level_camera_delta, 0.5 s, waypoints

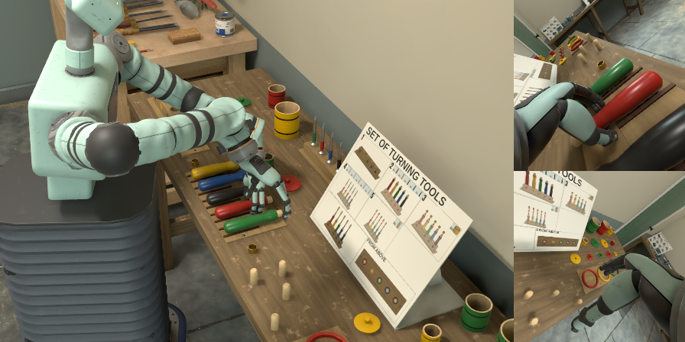R 21 881 1118, 0 100 0, 81 0 -59, 81, tips 13 -10 103, 18 89 104, 3 90 105. L -18 1124 1418, -14 99 -6, -40 0 92, 42, tips 12 -12 104, 20 -67 105, 5 -66 105. Base. Camera 1146, 0 58 81, 100 0 0

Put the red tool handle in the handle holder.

R500500500t500500500 L500500500500500500486t500493500i500507500m500507500
